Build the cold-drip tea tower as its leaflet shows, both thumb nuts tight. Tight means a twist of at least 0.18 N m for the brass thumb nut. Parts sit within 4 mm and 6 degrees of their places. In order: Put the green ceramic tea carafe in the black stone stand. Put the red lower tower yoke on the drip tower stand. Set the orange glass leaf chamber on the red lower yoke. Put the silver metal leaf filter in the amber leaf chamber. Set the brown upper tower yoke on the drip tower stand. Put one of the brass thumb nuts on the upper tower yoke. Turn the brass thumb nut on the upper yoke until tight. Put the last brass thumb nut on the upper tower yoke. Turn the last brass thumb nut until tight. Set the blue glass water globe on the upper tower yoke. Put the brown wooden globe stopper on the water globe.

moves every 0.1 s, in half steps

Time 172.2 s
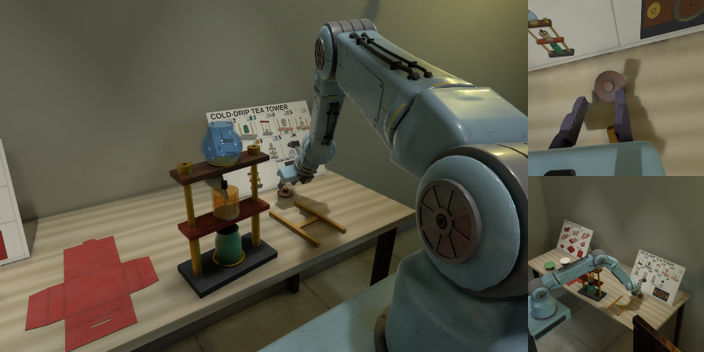C523 R519608479469580552586500552042e536503401

R487536519
R490528517
R493516510500500500481
R492506503
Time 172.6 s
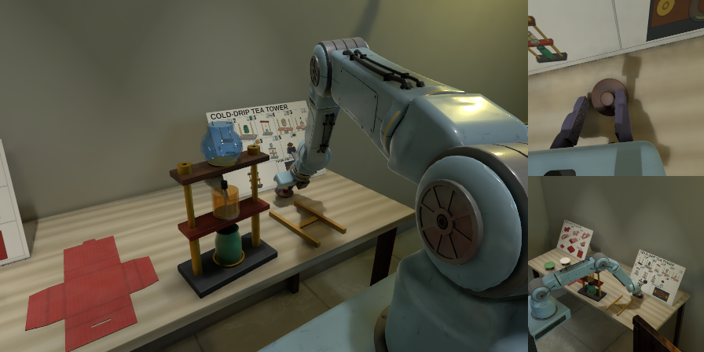C523 R517613482469580551585500552036e535510403

R494502499
hold
hold
hold
R500500500500502500478
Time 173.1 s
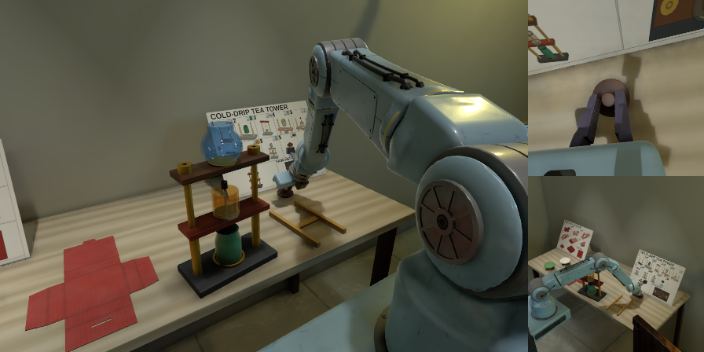C523 R517613482469580551586500552023e534510403

hold
hold
hold
hold
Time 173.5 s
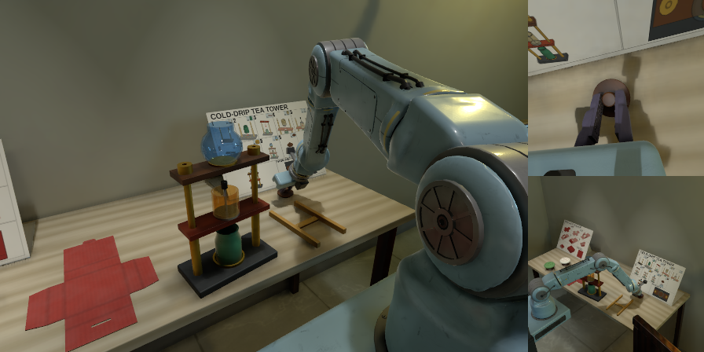C523 R517613482470580552586500551018e534510402

hold
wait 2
R502486499
R502466499500498500500
R505438496500496500500
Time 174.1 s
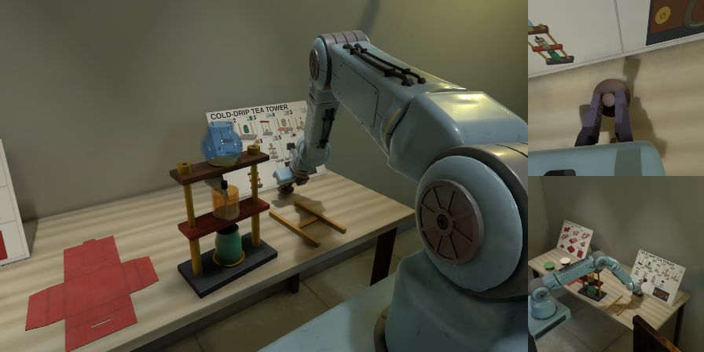C523 R517608482469580551585499552018e534507402

R509414496497494500500
R514398492497492500500
R516394491499490498500
R516392488499490498500
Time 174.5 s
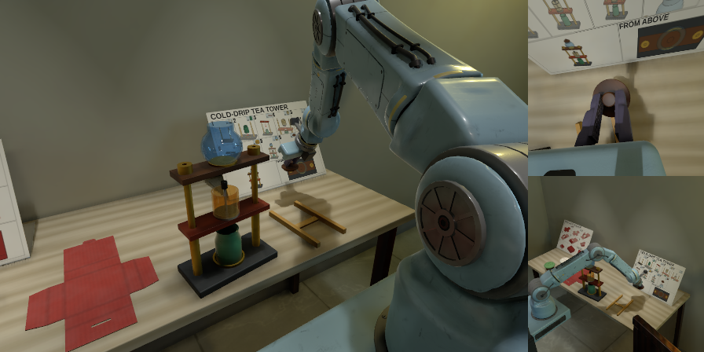C523 R520586480467581549582499557018e534491396

R513392483499490498500
R507394473500490500500
R499402458498488501500
R489408441497488500500
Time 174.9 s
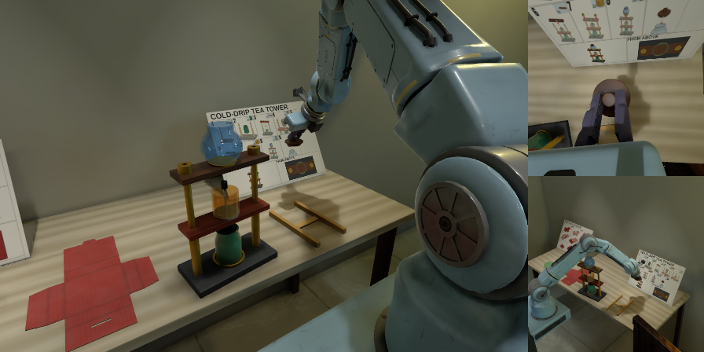C523 R521563473463581545577500564018e534474387

R481418430499488498500
R474428420500488500500
R469440413498488501500
R462446407498488501500
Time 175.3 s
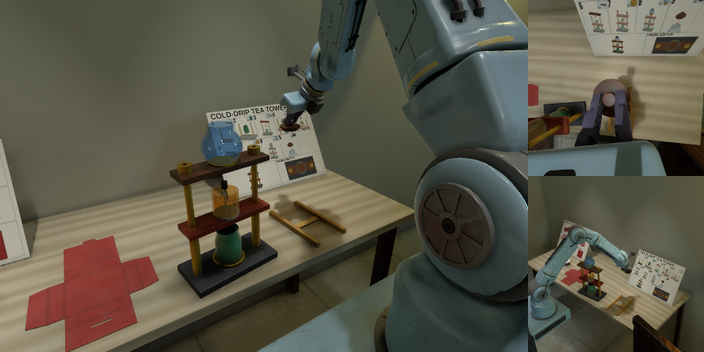C523 R516548455459581542571499570018e534457372

R459454406500488500500
R458458404499490498500
R458458402497490500500
R458458404498490501500
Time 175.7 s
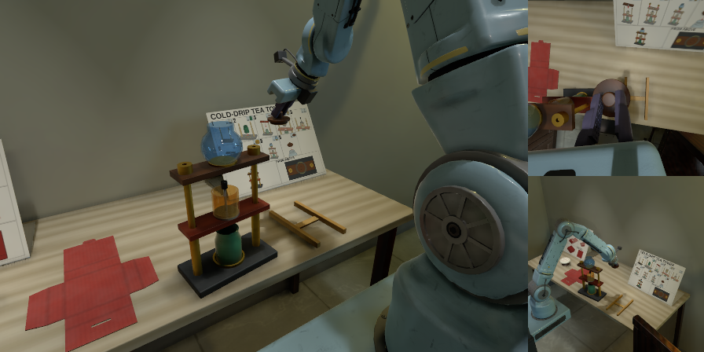C523 R507538434456581538565500576018e534444355

R456460406500488500500
R451464405500488500500
R446466406500490500500
R440470410501490502500
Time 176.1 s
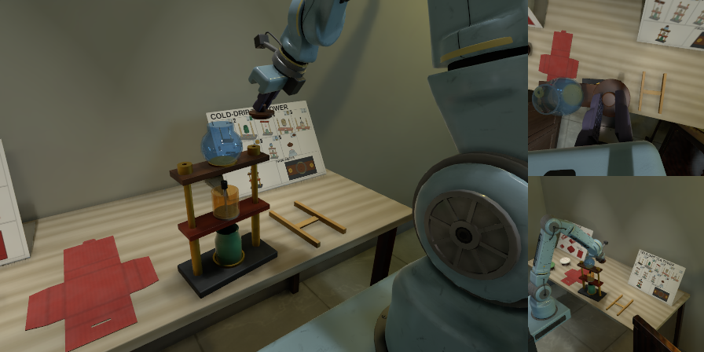C523 R498531416453581536560499580018e535436337

R433476415501488502500
R428484424498488501500
R430490437498490501500
R444496457500494500500
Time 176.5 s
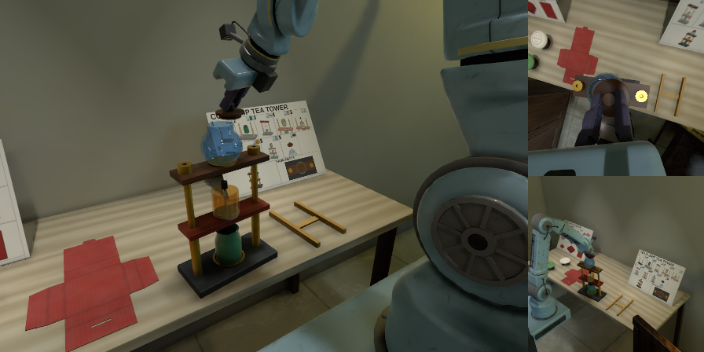C523 R481527398449580532553500585018e535433326

R464500474501496502500
R483500490
hold
R500500500
hold
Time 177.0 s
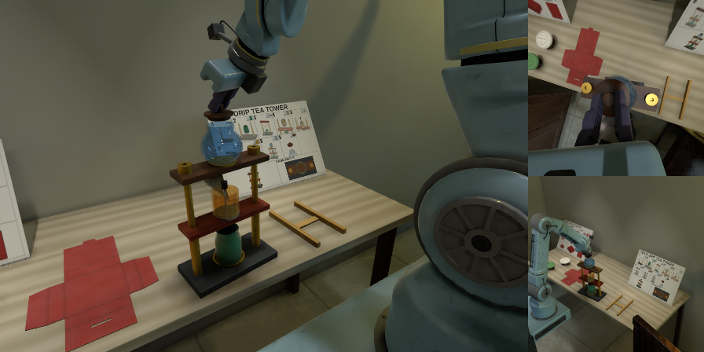C523 R478527395449580531551500586018e534433325

hold
R500504500
R500508500
R500510500
R500510500
